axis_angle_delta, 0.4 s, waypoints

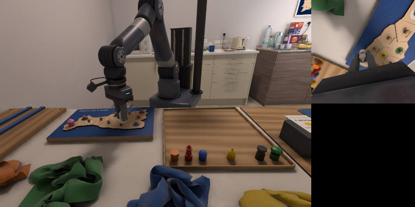R 552 22 892, -1 1 -100, -25 -97 -1, 23. Base. Camera 944 394 1170, -80 -45 -40, -47 88 -4

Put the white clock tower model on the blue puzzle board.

position: 0.9 -14.8 -0.3; rotation: -0.43 -0.56 0.71 0.7; gripper: 0.0
